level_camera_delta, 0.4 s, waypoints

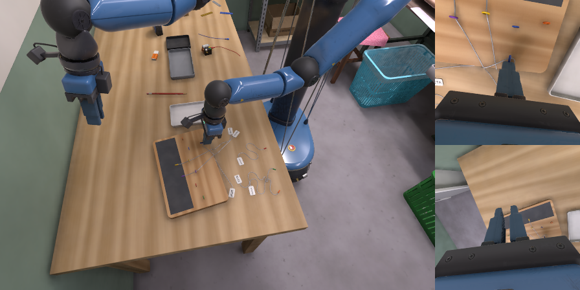R -287 428 347, -16 96 -22, -6 21 98, 14. L -35 689 451, -16 99 -4, -26 0 97, 0. Camera 739, 0 85 53, 100 0 0

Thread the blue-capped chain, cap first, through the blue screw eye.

R500500500 L497502499500500500500
